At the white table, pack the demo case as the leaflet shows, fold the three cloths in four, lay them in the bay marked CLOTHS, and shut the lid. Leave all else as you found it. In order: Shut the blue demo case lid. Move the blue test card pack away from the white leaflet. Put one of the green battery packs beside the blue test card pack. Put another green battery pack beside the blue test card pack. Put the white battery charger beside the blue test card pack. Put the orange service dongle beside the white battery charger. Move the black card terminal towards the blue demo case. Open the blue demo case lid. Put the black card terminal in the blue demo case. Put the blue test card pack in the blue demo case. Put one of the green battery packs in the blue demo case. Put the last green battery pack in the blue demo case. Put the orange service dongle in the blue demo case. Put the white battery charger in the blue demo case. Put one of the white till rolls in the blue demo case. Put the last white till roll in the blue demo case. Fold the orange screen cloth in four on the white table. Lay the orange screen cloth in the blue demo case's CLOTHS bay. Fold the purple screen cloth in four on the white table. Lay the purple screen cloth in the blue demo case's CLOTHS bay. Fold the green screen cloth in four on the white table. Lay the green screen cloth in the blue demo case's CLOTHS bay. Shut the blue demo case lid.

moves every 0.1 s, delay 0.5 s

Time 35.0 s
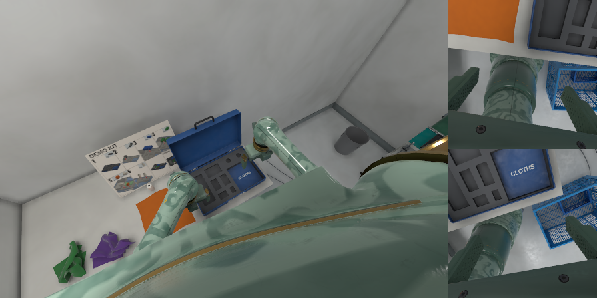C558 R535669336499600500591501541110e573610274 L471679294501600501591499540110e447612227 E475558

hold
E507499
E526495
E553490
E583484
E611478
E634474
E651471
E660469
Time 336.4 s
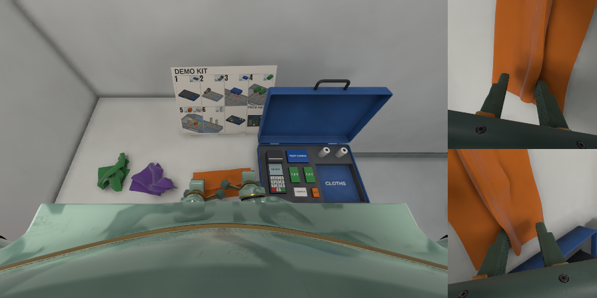C563 R522678304501584554501446584036e583608243 L479677297501584554498554416036e414608242 E500563

R500491497490500500492 L499492497490499500500
R500492499488501500500 L499492501488499500491e501500509
R500493501487501500491 L500492503488500500500e503500513
R500494503487500500500 L501493504488500500492
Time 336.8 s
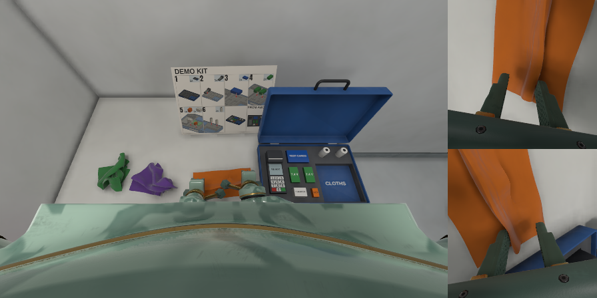C563 R522677303501585553501447585036e583608243 L479677297501585553498553415036e414608242 E500563

R500495503491500500494 L501495504490500500500
R500496501494500500500 L501497502494500500500
L500499500497500500500
hold
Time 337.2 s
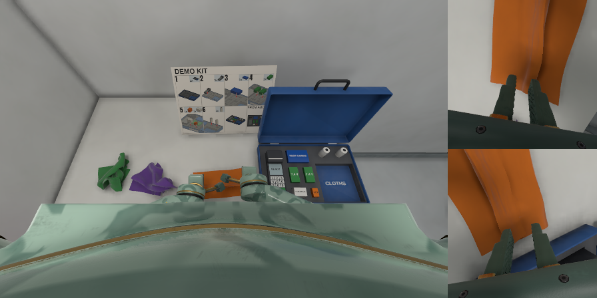C563 R522673302501593538502462593016e582608244 L478673296501593538499538407018e413607243 E500563

hold
hold
R500502501498500500500 L500501502498500500500
R500504502495500500500 L500504503495500500500
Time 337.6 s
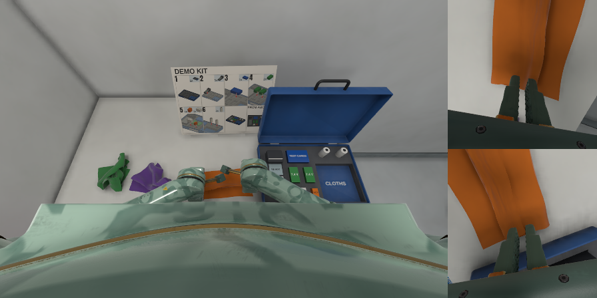C563 R522671303501597526502474597010e580608247 L479671297501597526498526404010e415608247 E500563

R499507505491500500500 L500508506491500500500
R498510506488500500500 L500510508488500500500
R498511506487500500500 L500510508487500500500
R499511505488500500500 L501510507488500500500
R499510504491500500500 L501510505491500500500
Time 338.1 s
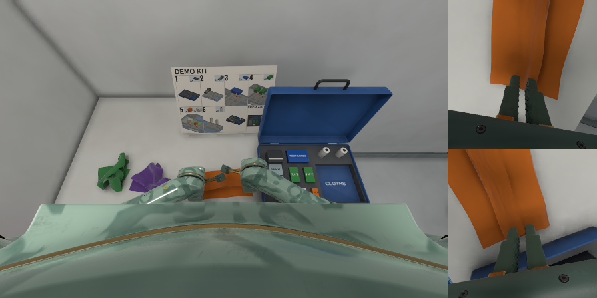C563 R522671303501597525502475597010e580608248 L479671297501597524498524403010e416608248 E500563

R499508502495500501500 L500508502495500500500
R500508500497500500500 L500507500497500500500
R500508499498500500500 L500507499
R500507499 L500507500499500500500
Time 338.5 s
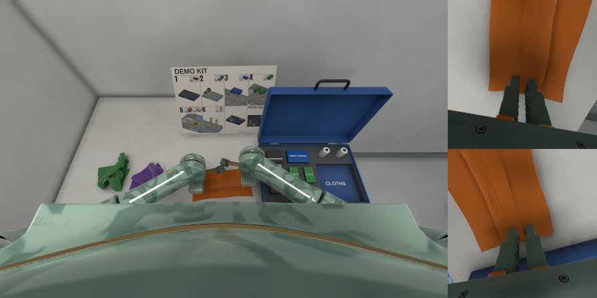C563 R521675305500600508502492600010e575608254 L479675300500600508498508400010e420608254 E500563

R500506500499500500500 L500507500
R500505500 L500505500
R500503500 L500502500500500500500
hold
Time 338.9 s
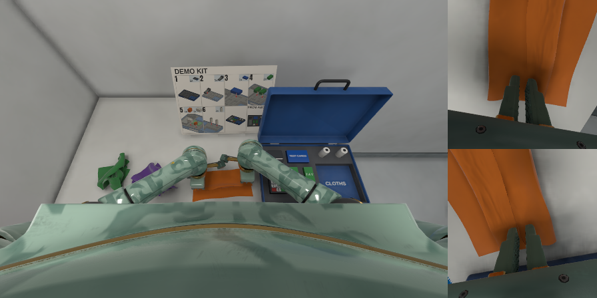C563 R521680307500600498502502600010e571608258 L479679302500600498498498400010e424607258 E500563

hold
hold
R500501497501500500508 L500502498500500500509
R500501495501500500516 L500502496501500500517
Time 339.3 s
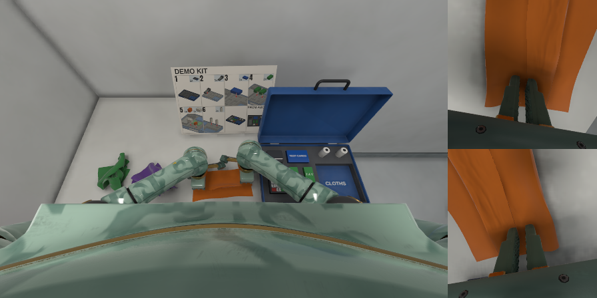C563 R521683307500600497502503600010e570607259 L479682302500600497498497400010e425607259 E500563

R500501495501500500500 L500501494
R501502494501500500509 L499502493501500500509
R501502493 L499502493
R501501493501500500509 L499502493501500500509
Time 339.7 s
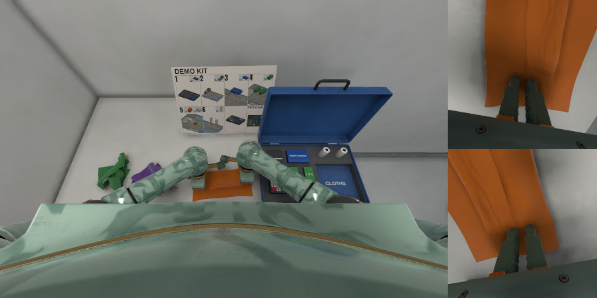C563 R521683307500600497502503600013e570607259 L479682302500600497498497400014e425607259 E500563

R500501494 L499502494
R500502494 L499502494
L500502495
hold
